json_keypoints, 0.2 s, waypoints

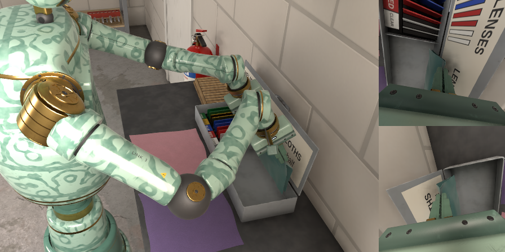R 596 -190 177, 48 0 -88, -88 1 -48, 2. L 596 7 175, 46 0 -89, 89 -1 46, 2. Base. Camera 154 -893 861, 20 78 -59, 97 -24 0
{"right": {"points": [539.0, -189.2, 282.2, 605.8, -189.8, 181.9, 586.5, -189.5, 171.4]}, "left": {"points": [540.9, 6.8, 281.8, 605.6, 6.6, 180.1, 586.1, 6.8, 170.1]}, "base": [0.0, 0.0, 0.000]}

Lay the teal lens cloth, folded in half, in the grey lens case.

{"right": {"points": [551.0, -190.4, 266.0, 619.0, -191.4, 166.4, 598.3, -191.2, 155.1]}, "left": {"points": [553.6, 5.7, 264.4, 617.9, 5.2, 162.7, 600.2, 5.4, 153.4]}, "base": [0.0, -0.1, 0.000]}
